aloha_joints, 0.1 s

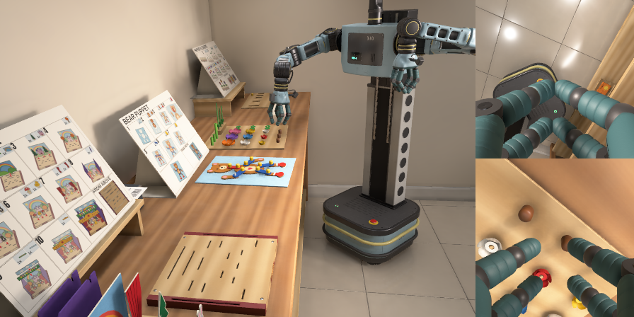R joints 77 11 -79 58 -111 86 142, 598 -66 857, 12 -1 -99, 10 100 0, 21, tips 19 -19 131, 19 18 131, -19 19 131, -19 -19 131. L joints 95 92 -77 128 -79 104 14, 340 354 1005, 0 0 -100, 91 -41 0, 0, tips 19 6 130, 19 -7 130, -19 -8 131, -19 5 131. Torso joints 653. Base. Camera 1677 1189 1343, -52 -77 -37, -81 58 -7
[1.650, 1.604, -1.348, 2.237, -1.381, 1.809, 0.238, 0.00, 0.019, 0.006, 0.130, 0.019, -0.007, 0.130, -0.019, -0.008, 0.131, -0.019, 0.005, 0.131, 1.336, 0.196, -1.373, 1.018, -1.942, 1.496, 2.470, 0.19, 0.019, -0.019, 0.131, 0.019, 0.018, 0.131, -0.019, 0.019, 0.131, -0.019, -0.019, 0.131, 0.653, 0.000, 0.000, 0.000]

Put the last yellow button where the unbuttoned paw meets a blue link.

[1.649, 1.602, -1.349, 2.233, -1.383, 1.808, 0.235, 0.00, 0.019, 0.005, 0.130, 0.019, -0.003, 0.129, -0.019, -0.005, 0.129, -0.019, 0.001, 0.128, 1.336, 0.191, -1.374, 1.009, -1.942, 1.495, 2.467, 0.19, 0.019, -0.019, 0.131, 0.019, 0.018, 0.131, -0.019, 0.018, 0.131, -0.019, -0.018, 0.131, 0.653, -0.030, -0.027, 0.002]
